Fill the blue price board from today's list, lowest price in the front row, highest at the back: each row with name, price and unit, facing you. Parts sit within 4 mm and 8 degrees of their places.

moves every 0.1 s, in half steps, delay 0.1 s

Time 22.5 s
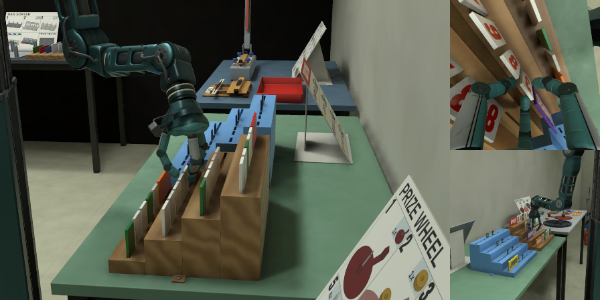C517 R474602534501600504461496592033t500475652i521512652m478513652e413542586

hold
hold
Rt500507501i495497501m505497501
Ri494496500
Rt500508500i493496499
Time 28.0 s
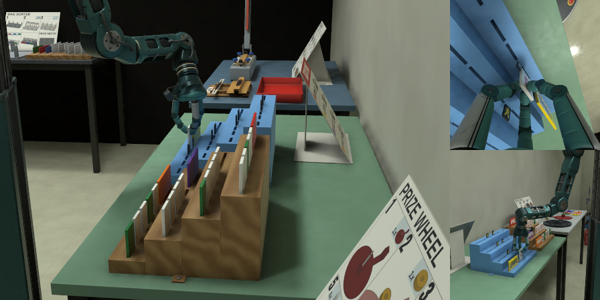C517 R471609645499600505461495592008t500487652i511506651m490506652e418540613

R500508500
R500510500
R500512500
hold
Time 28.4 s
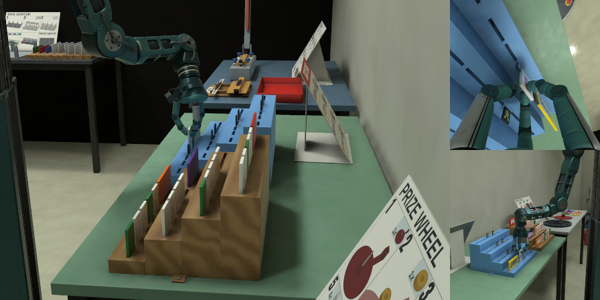C517 R471611645498600505461494592008t500487652i511506651m490506652e419540613

hold
hold
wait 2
R500508500t500499500i496498498m499501500
R500516500t500501500i499500500m501500500
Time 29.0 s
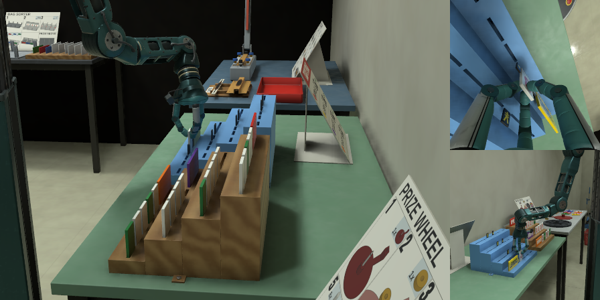C517 R471611645498600505461494592008t500487652i511506651m490506652e419540613

R500514500t500499500i501500500m499500500
R500508500t500499500i501501500m499501500
Rt500497500i502501500m498501500
R500498500t500497500i502501500m497502500
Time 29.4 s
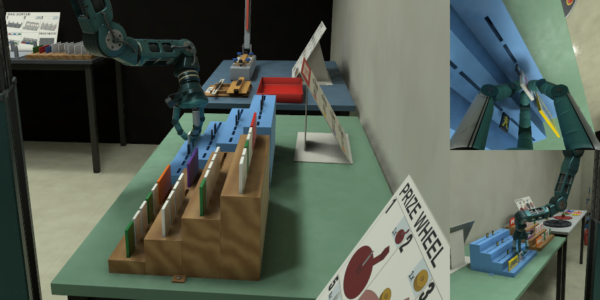C517 R471614645498600505461494592012t500486652i513507652m488507652e419540614

R500484500t500491500i508505500m491505500
R501472494t500491500i508505500m491505500
R503462472
R507458447
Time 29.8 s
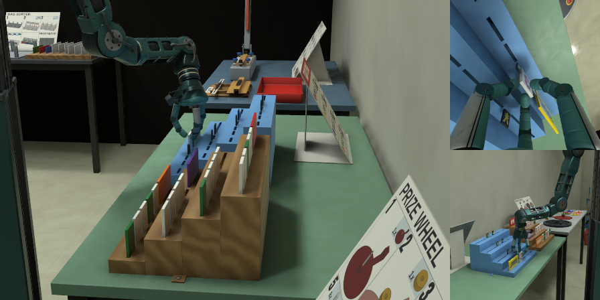C517 R471610644498600506461494592029t500477652i519511652m480511652e418540612

R511458420
R513462403i501500501
R511466394498500499500
R512468392
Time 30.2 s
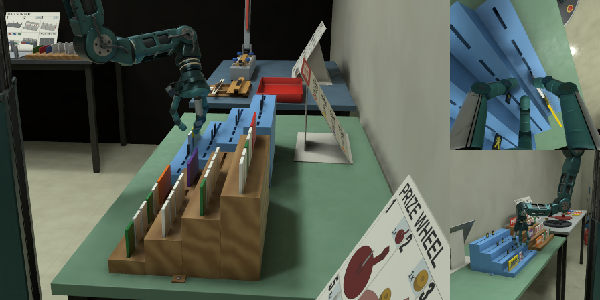C517 R474601627498600506461494592033t500475652i522512652m478513653e412543603

R510472391496498500500
R511476389
R507482389
R503488387496500498500
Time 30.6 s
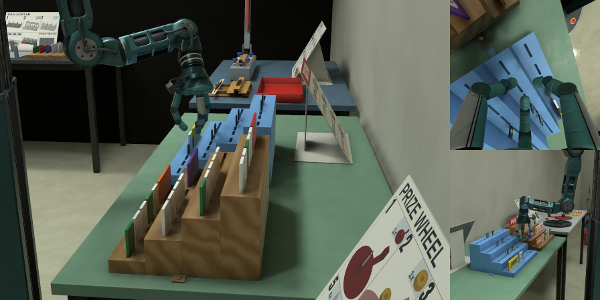C517 R476596604498600505461495592033t500475652i522513653m478513653e407543598

R501492386494500499500
R501494386494500499500
R503494387494500499500
R501496388494500499500
